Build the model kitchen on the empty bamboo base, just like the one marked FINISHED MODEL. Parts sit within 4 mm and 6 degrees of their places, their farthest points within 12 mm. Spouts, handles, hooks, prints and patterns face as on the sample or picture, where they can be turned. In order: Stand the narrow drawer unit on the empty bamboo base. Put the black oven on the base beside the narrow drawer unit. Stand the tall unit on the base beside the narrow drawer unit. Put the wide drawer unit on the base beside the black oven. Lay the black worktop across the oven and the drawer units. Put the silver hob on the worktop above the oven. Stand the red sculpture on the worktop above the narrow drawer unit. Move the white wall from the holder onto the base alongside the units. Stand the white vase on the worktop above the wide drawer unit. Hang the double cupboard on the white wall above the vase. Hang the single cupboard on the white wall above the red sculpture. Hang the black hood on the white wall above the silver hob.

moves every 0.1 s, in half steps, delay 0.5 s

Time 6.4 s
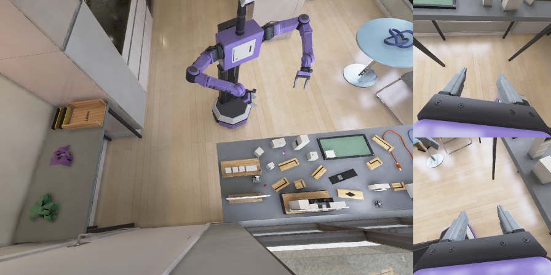C566 R570791444567574499499500400067e453727466 L664801480488575435402500519069e670744595

R496500497 B501500510
L497498496 B506500498
R497500496 B515500492
B525500489
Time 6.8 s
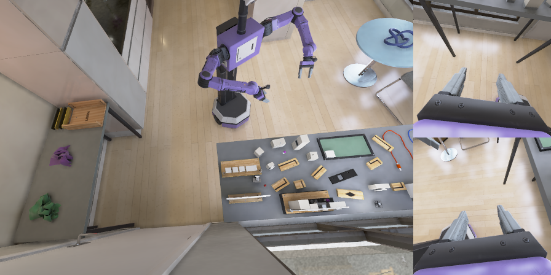C566 R593791453566574512517500402067e474727452 L679801505500574433400500501069e662744620

B535500485
B544499481
B551499478
L499502494 B557499476
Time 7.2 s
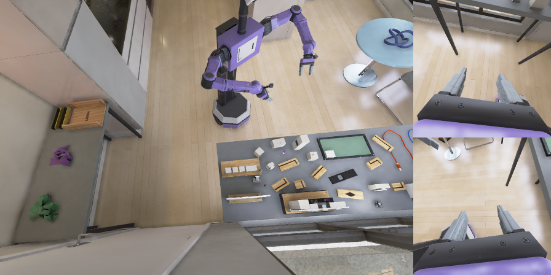C566 R596791453566574513520500402067e480727448 L681800508502574433400500498069e660744626

B562499475
B567498472
R500502498 B570498471
R498502498500502500500 B571498471
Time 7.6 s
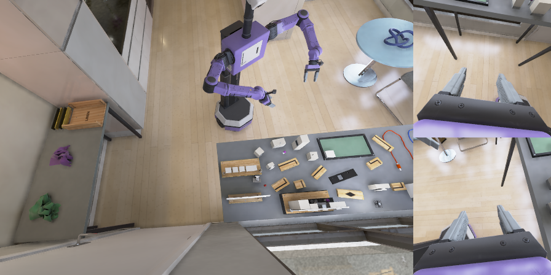C566 R600791437566574510515500401067e483727440 L687801488498574433400500503069e671744609

B570498472
B569498472
B566498473
L500498502 B562498475
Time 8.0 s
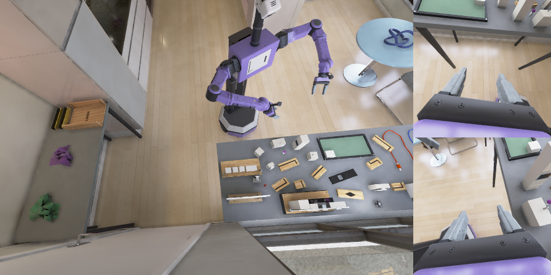C566 R605791411567574505508500400067e488727423 L695801454493574433401500510069e688744577

R500498500 B556499477
B550499481
B542499483
L499496506 B533499486
